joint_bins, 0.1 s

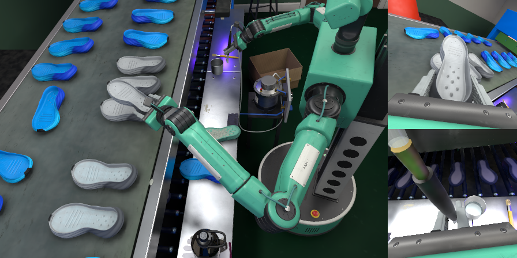R joints 37 66 -46 123 43 -50 34, 602 -284 902, 73 30 -61, 39 -92 2, 15. L joints 88 84 -65 106 -85 40 15, 640 454 1210, 88 -37 -31, -30 -92 24, 70. Torso joints 572. Base. Camera 151 981 1920, 32 -53 -78, -92 -38 -11

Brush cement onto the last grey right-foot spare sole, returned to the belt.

128 128 128 128 128 128 128 1 121 132 128 135 152 118 104 151 128 128 128 128
